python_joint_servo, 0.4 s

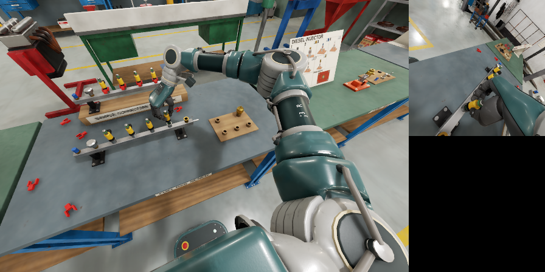R joints 96 32 -100 77 128 -69 -70, 565 -35 140, 2 -3 -100, -28 96 -3, 12, tips 14 32 124, 24 58 125, 6 59 125, -10 43 56, -22 42 51. Torso joints 720. Base. Camera 123 -31 553, 55 -22 -80, -37 -93 0
arm.servo_j([1.671, 0.563, -1.737, 1.342, 2.242, -1.212, -1.222])
arm.gripper.move(0.012)
arm.move_thumb(0.014, 0.032, 0.124)
arm.move_index(0.024, 0.058, 0.125)
arm.move_middle(0.006, 0.059, 0.125)
arm.move_ring(-0.010, 0.043, 0.056)
arm.move_little(-0.022, 0.042, 0.051)
torso.move(0.720)
base.move(0.000, 0.000, 0.000)

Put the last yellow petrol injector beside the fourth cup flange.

arm.servo_j([1.629, 0.563, -1.739, 1.343, 2.214, -1.180, -1.238])
arm.gripper.move(0.000)
arm.move_thumb(0.016, 0.058, 0.113)
arm.move_index(0.021, 0.045, 0.120)
arm.move_middle(0.005, 0.045, 0.118)
